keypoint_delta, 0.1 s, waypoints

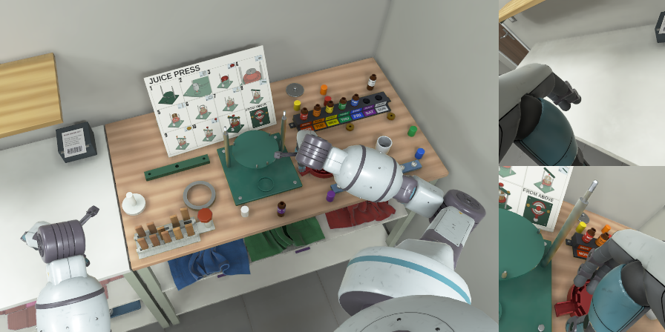R 159 1265 827, 0 100 1, 14 -1 99, 45, tips 21 26 153, 34 91 155, 9 91 154. L -510 1117 448, 0 100 0, 91 0 -41, 119, tips 21 13 152, 30 -130 154, 6 -130 154. Base. Camera 1406, -1 84 54, 100 1 0

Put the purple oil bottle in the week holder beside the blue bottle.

R459509430502500496499500505t500500500i500500500m500499500 L500498500499500500500499500t500500500i500500500m500500500 B500501500
